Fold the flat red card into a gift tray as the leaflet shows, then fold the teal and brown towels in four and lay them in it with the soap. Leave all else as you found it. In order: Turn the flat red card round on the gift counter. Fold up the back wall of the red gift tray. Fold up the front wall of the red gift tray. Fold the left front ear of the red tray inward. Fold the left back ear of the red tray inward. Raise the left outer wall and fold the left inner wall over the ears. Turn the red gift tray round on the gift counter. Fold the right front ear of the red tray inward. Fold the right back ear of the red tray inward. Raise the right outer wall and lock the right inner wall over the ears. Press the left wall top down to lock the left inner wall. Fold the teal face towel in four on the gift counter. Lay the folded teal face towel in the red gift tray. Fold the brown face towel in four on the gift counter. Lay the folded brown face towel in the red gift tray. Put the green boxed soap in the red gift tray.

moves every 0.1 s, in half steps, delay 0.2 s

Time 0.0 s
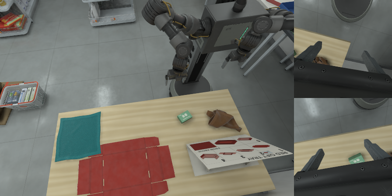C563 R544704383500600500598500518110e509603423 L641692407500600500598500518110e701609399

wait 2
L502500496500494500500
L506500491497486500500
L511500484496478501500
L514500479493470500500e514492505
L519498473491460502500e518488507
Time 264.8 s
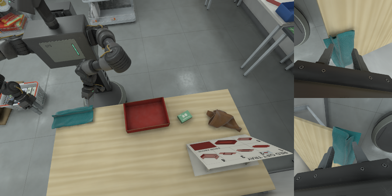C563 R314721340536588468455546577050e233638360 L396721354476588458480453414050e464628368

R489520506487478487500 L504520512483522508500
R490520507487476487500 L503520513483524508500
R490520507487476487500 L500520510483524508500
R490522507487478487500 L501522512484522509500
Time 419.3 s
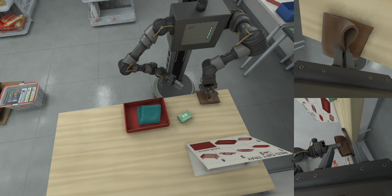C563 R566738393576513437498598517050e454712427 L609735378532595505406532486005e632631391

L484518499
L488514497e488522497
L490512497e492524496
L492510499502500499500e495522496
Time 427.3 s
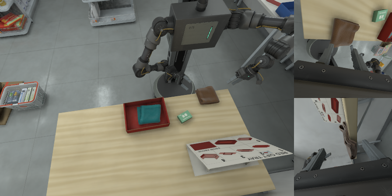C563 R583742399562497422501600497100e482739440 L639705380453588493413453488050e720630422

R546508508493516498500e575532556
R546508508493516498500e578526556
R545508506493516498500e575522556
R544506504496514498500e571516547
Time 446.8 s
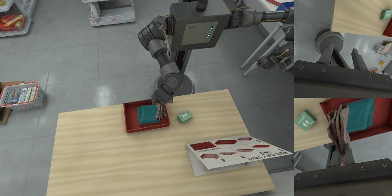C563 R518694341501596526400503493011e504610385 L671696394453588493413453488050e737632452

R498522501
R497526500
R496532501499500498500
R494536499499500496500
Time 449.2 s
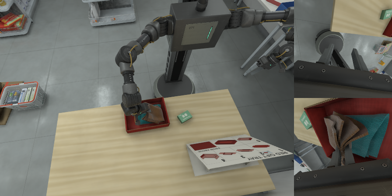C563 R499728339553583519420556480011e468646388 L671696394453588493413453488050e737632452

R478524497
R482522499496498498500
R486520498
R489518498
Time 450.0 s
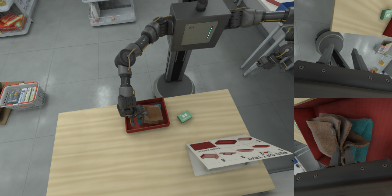C563 R492736338554583516421556475011e466652388 L671696394453588493413453488050e737632452

hold
R500500500501500502500
hold
R500500500500500500500
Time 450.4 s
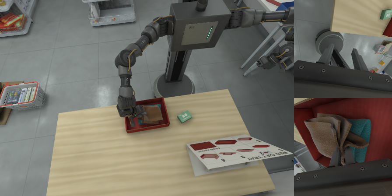C563 R492737338554583516421556475011e467652388 L671696394453588493413453488050e737632452

hold
hold
hold
hold
R500498500
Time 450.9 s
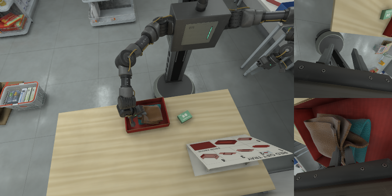C563 R492737338554583516421556476011e467652388 L671696394453588493413453488050e737632452

R499496498
R499490496
R500484493498502501500
R500480487
R498478484
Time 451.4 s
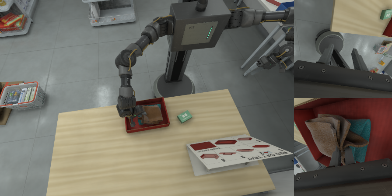C563 R492736338553583516421556476011e467652388 L670696394453588493413453488050e737632452

R497480482501500502500
R495480481500500503500
R495482481
R494484482498500501500
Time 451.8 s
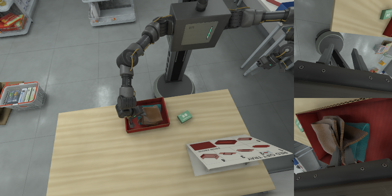C563 R491731334553584516420555477011e470649386 L670696394453588493413453488050e737632452

R492488483
R493490485498500501500
R496494488
R497496492
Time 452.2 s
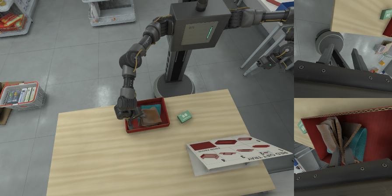C563 R489728330552584515419554476011e475648383 L671696394453588493413453488050e737632452

hold
hold
hold
hold
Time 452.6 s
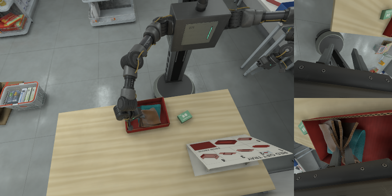C563 R489727329551585515419553476011e477648382 L671696394453588493413453488050e737632452

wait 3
R498502501
R498504504
R495506506500500503500
R494508509
R491512512500502503500
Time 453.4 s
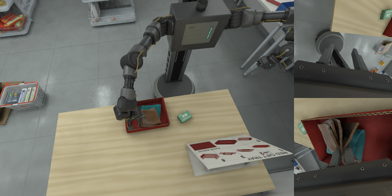C563 R489728330551585515419553476011e477649382 L671696394453588493413453488050e737632452

R491514514
R491516514500502503500
R494516515
R494514515498500504500
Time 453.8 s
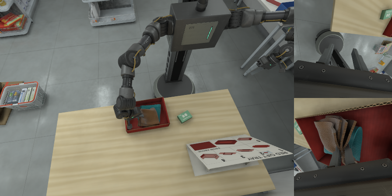C563 R487731332550586514417552477011e473649384 L671696394453588493413453488050e737632452

R494514515e478508511
R494514515498502504500e480514513
R495516516
R497514515500502503500
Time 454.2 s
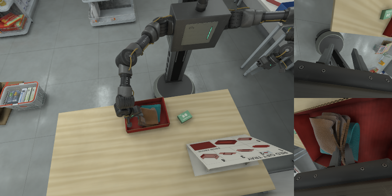C563 R486734335548587513416549477011e469650387 L671696394453588493413453488050e737632452

R497512512
R499508508500500503500
hold
R500502503
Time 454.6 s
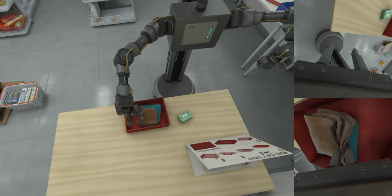C563 R485737338546588512415548478011e464652390 L670696394453588493413453488050e737632452

hold
hold
R500500500
hold
hold
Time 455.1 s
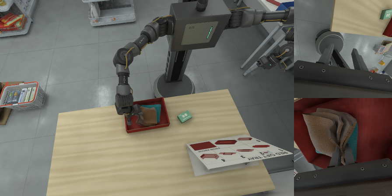C563 R485737338546588512415547478011e464652391 L671696394453588493413453488050e737632452

hold
R500500500500500500519
hold
hold
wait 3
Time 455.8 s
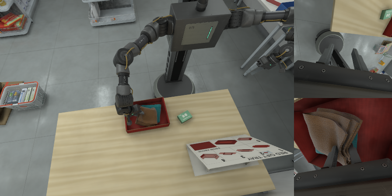C563 R485737338546588512415547478030e464652390 L671696394453588493413453488050e737632452

R497500500498500501500
R486500498498500504500
R476498498499500506500
R472494496499500506500
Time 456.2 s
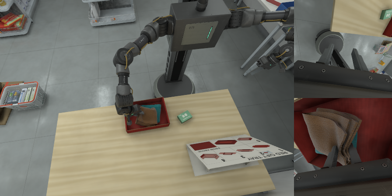C563 R484738338545588511414547478030e463652391 L671696394453588493413453488050e737632452

R474490495498500507500
R475482497498500507500
R476472498499500506500
R482458496
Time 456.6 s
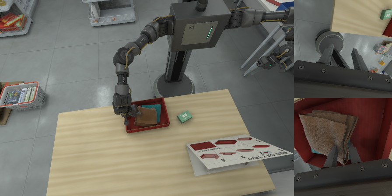C563 R479736337541591510412542477030e464650390 L671696394453588493413453488050e737632452

R489448498
R494440499
R498438501
R504446502
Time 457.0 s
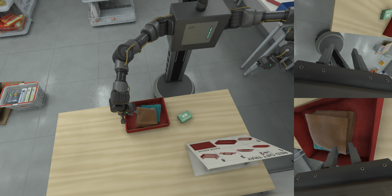C563 R475727337540591510412541477030e465645390 L671696394453588493413453488050e737632452

R507462502
R506480501
hold
hold
